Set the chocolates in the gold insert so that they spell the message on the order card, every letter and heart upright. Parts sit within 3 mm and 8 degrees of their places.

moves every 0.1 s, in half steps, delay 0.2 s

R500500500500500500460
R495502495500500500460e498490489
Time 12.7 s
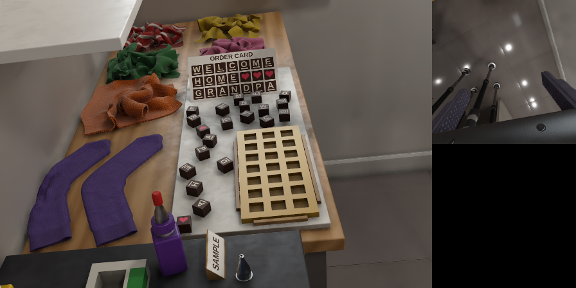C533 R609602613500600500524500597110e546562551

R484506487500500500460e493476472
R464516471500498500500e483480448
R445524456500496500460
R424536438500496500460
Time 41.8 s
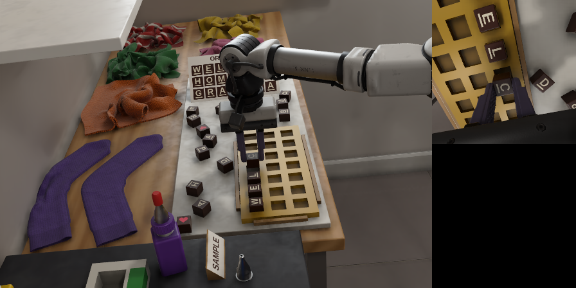C533 R500657476500600501400500502025e580595433

R500500502
hold
hold
R500506500
R500512500
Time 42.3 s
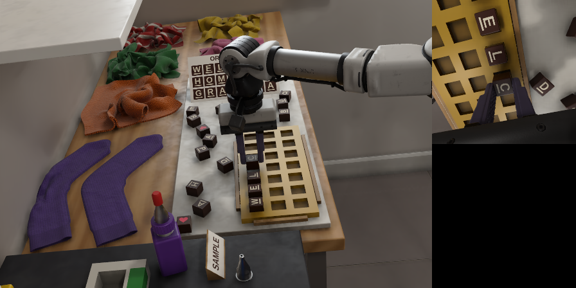C533 R500657476500600500400500503025e580595433

R500516500
R500514500
R500510500
R500506500500500500506
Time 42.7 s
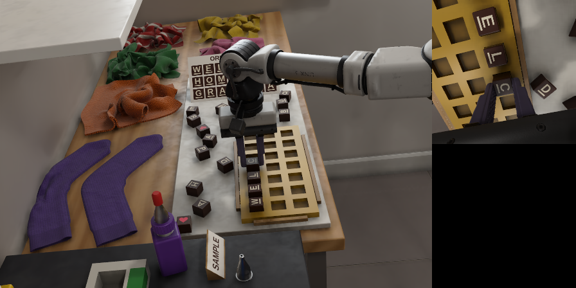C533 R500660476500600500400500503025e580597433

hold
hold
hold
hold
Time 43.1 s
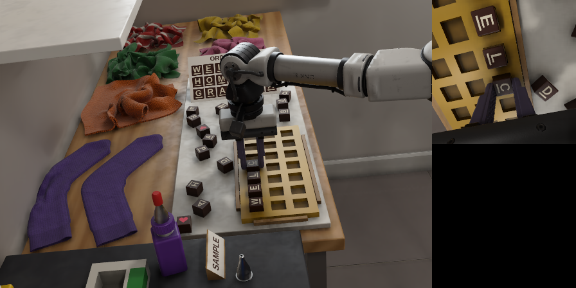C533 R500660476500600500400500503031e580597433

R500494500
R502484502
R504472513
R509468530500502500503
R518474558500508500500
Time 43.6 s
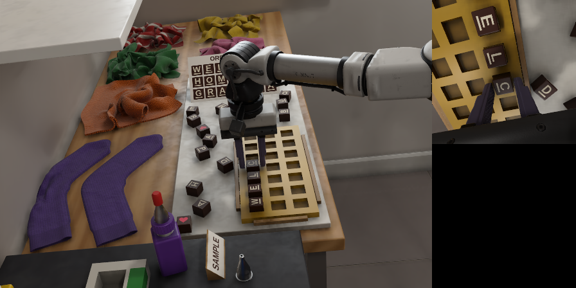C533 R500658477500600500400500503031e580596433

R530484584500510500500e482502511
R538494606500512500500e475512518
R540498617500514500500
R540500619500516500500
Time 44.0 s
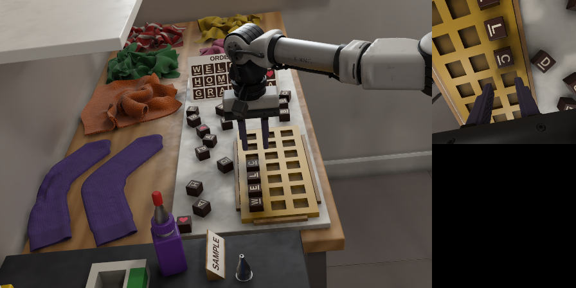C533 R506654492500600500400500509034e577595435

R542502621500514500500
R542500621500514500500
R542500621502514500500
R542500619502516498500e441512557
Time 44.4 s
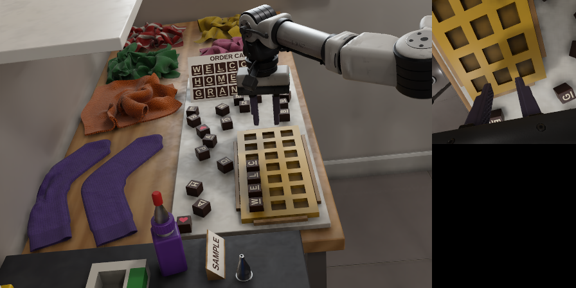C533 R514654513499600499402500517034e567596442

R542500617502514498500e440514567
R540504610500514500500e444514565
R535508600500512500500
R526514574500510500500
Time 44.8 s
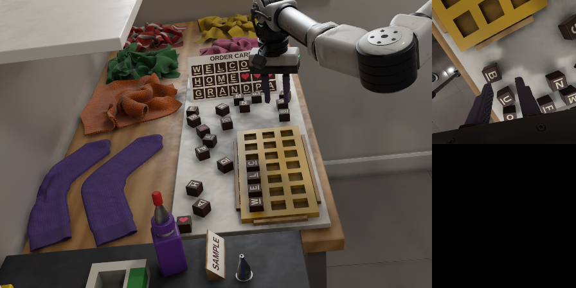C533 R522654537500600500404500527034e555598454

R516514547
R506510521
hold
R500500500
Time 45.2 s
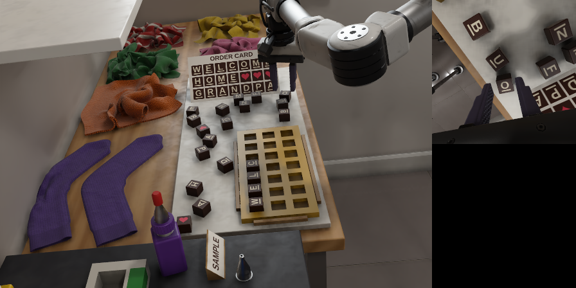C533 R527656550500600500405500533034e550599463

hold
hold
R500512500
R500524500
R500528500
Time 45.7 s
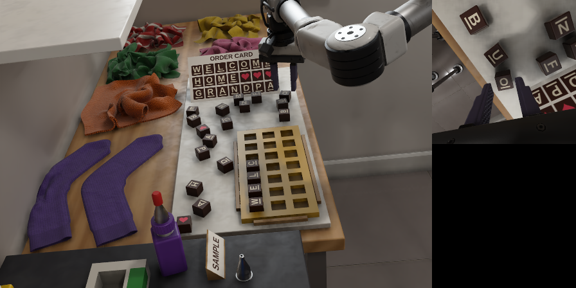C533 R527657551500600500405500533034e550600463

R498520500500500500488
R500510500
hold
R500500500
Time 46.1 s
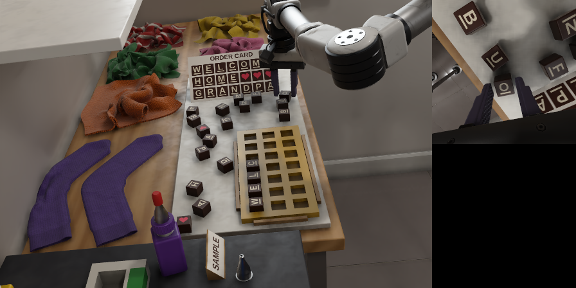C533 R527661551500600500405500533034e550602463

hold
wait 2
R500492500
R500484500
R500470500
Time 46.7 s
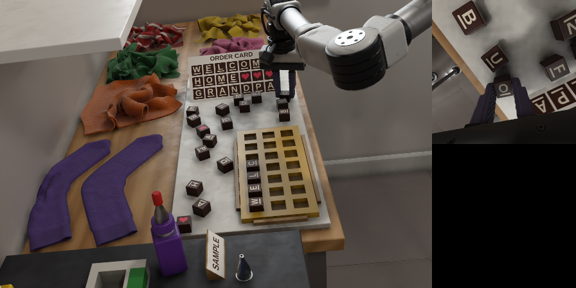C533 R527662551500600500405500533025e550601463

R499460496500504500500
R492460478500512500500
R483468456500522500500e520486465
R470482428500538500500
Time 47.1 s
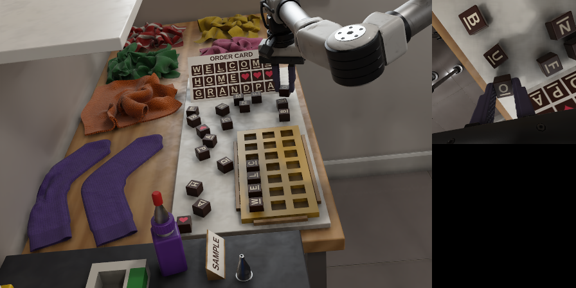C533 R527655550500600500406500534025e550597461

R462494406500552500500
R455500388500562500500
R454500382500566500500
R452500380500566500500e556488445
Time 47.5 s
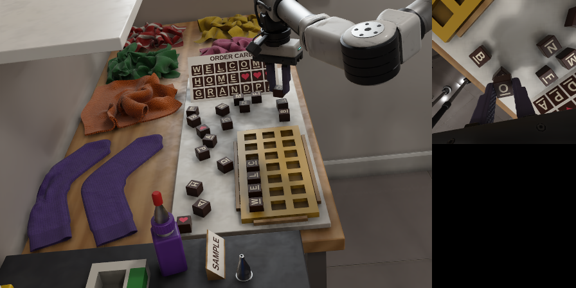C533 R521652535500600500420500559025e559594450

R454500380498566500500
R452502382498566500500
R454504382498566500500
R457514389500562500500
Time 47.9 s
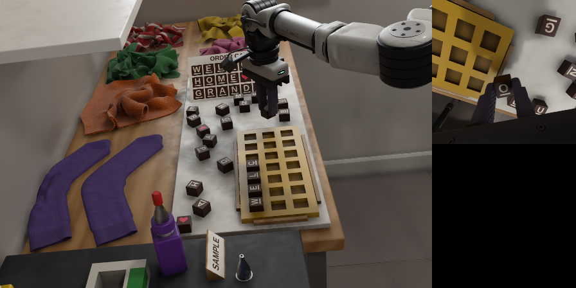C533 R510652508500600500459500591025e569591439

R463522400500556500500e530508481
R470524428500542502500e518510489
R482520454498528502500e509510495
R491512480498514500500e502500498
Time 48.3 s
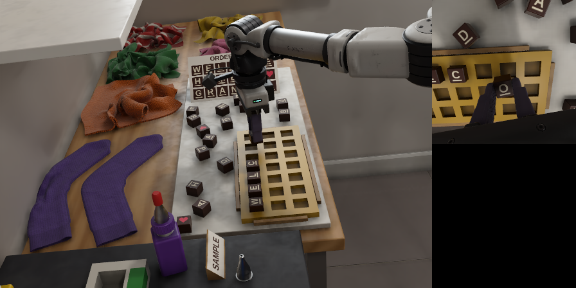C533 R502655490500600501493499600025e575591435

R497504493
hold
R500500500500500502500
hold
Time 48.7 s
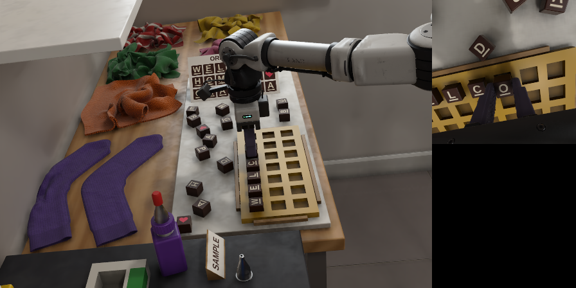C533 R500657486500600500502500600025e575591435

R502500500
hold
R500504500
R500510500
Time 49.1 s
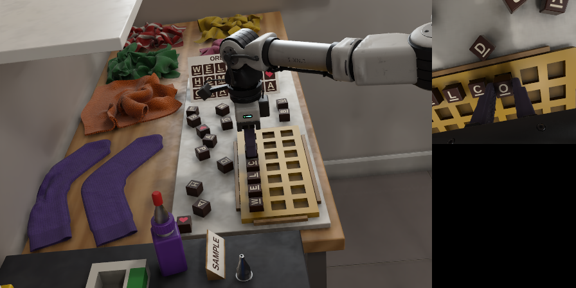C533 R501657486500600500502500600025e576591435

R502514500
R502516500
R500512500
R500508500
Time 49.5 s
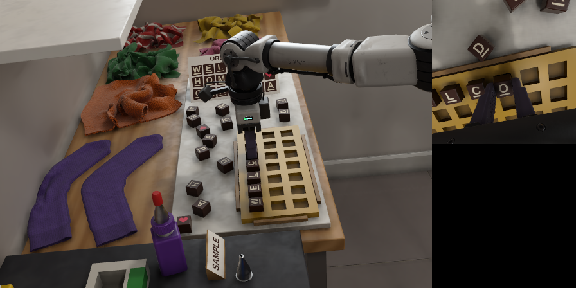C533 R501659486500600500502500600025e576592435

R500502500500502500506
hold
hold
hold
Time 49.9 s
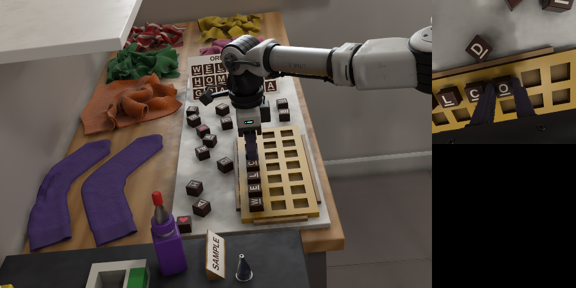C533 R501660486499600500502500600025e576593435

hold
hold
R500496500
R500490500
R498480502500498500500
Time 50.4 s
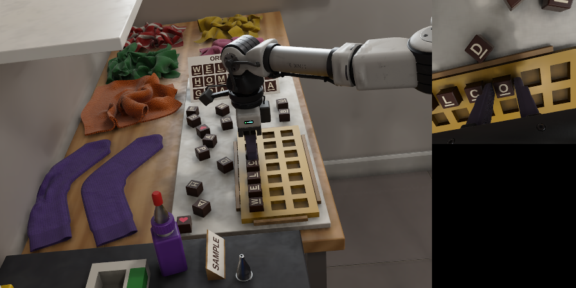C533 R501660486499600500503500600031e576593435

R497470504
R495468519500492500503
R488478543500484500500
R481490574500474500500
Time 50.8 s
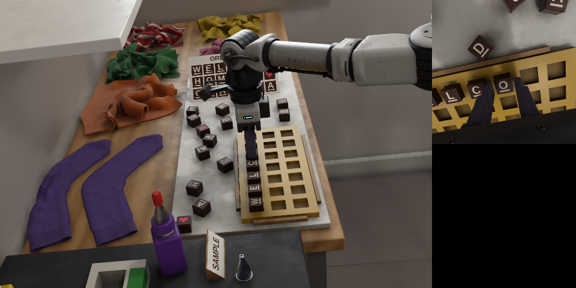C533 R500655487499600500500500600031e575590435

R473496597500464500500
R470500613500458500500e431512559
R469500620502456500500
R469502620502454500500
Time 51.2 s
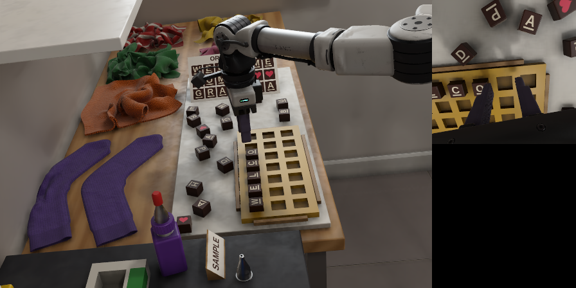C533 R496654505500600500478500597034e563590444

R466500622500454500500
R467502616500456500500
R471506609500460500500
R477512587500466502500
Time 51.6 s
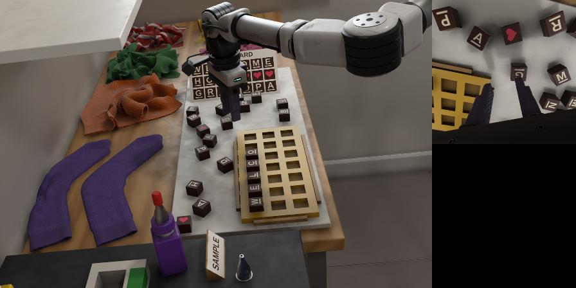C533 R490654526500600500452500588034e549592461

R485514560500478502500
R490512533502488502500
hold
R498502502
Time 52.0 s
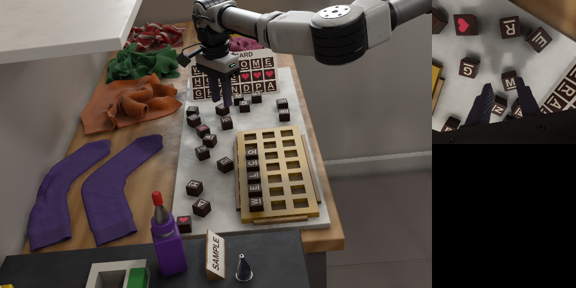C533 R487656542500600500435500576034e543593472

R500500498500500500500
hold
R500502500
R502514500
R502524500
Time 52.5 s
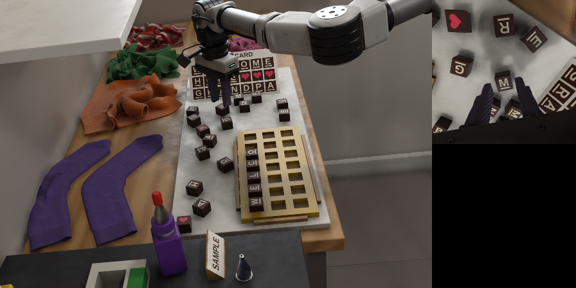C533 R486657543500600500434500575034e543593472

R502526500
R500518500500500500489
R500510500
R500504500
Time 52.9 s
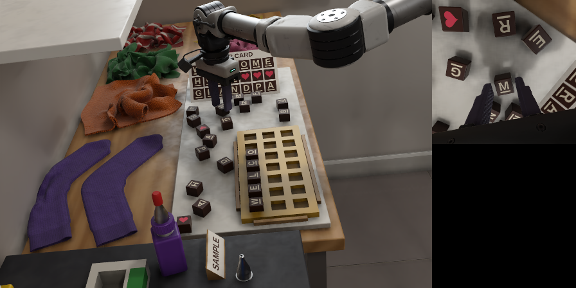C533 R486661543500600500434500575034e543595472

hold
R500500500
R500494500
R501484496500502500500
R508470477500510500500
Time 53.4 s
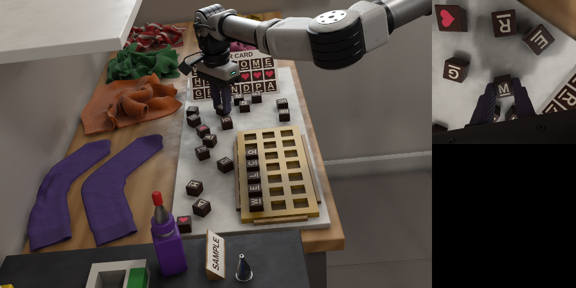C533 R486661543500600500434500575025e543595472

R515460452500522500500e522486455
R525460417500536500500
R533468392500548500500
R542484373500556498500
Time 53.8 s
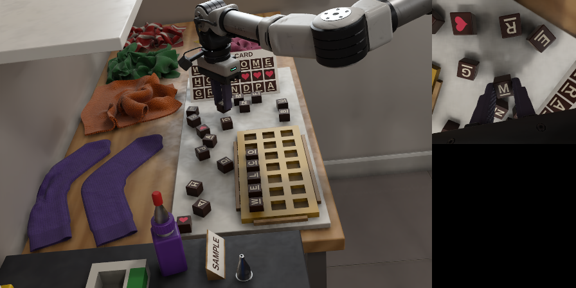C533 R488655537499600500442500581025e547592464

R543496369500560498500
R542512375500558498500
R535522390498552500500e573506434
R526526419498538500500e555510455
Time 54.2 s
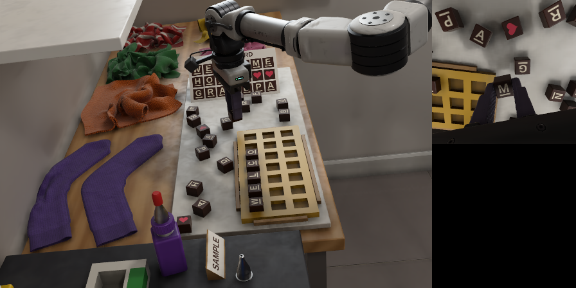C533 R496652512500600501477499597025e562590445

R517522448500524500500e535510474
R508512475500512498500e516504489
Re505500497
hold
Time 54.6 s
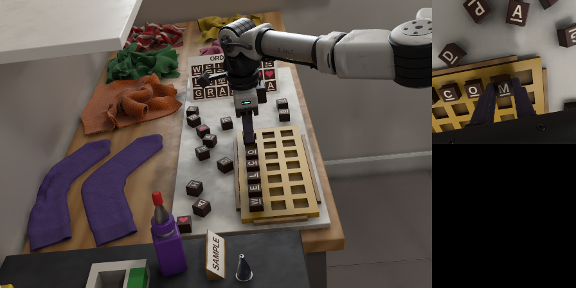C533 R501657497499600501501499600025e571592438

hold
hold
R500506500
R500512500
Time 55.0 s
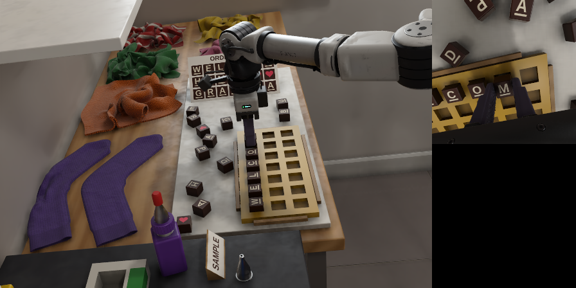C533 R501657496500600500502500600025e571591438

R500516500
R500514500
R500510500
R500504500500500500506
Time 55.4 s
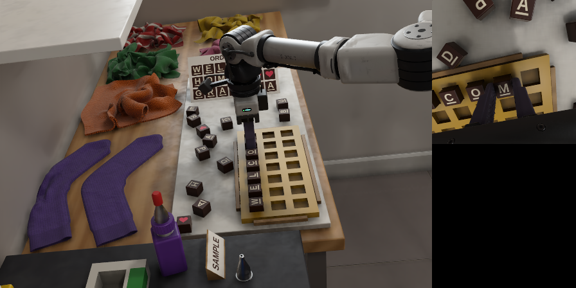C533 R501660496500600500502500600025e571593439

hold
hold
R500500500
hold
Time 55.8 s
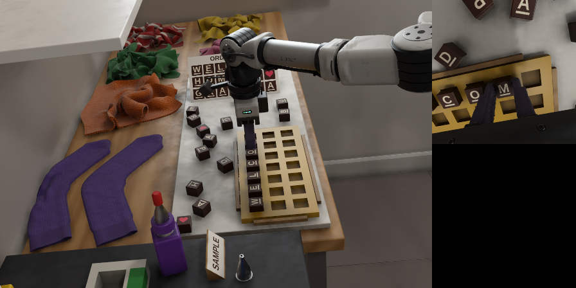C533 R501660496500600500502500600031e571593439

R500494500
R500486502
R497472504500498502500
R494466509500494502503
R481472525500480500500
